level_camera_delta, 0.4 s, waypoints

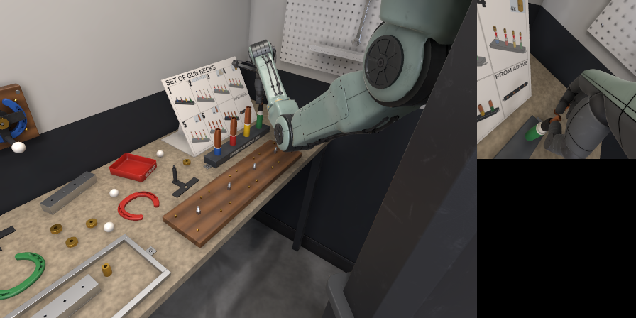R 121 497 1120, -1 100 1, 43 0 90, 6, tips 23 38 129, 24 75 131, 8 53 90, -13 48 79. Base. Camera 644, 3 57 82, 100 -5 0

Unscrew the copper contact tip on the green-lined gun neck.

R500500500499502499501t500499500i500501500m500500499r500500500 B500500500
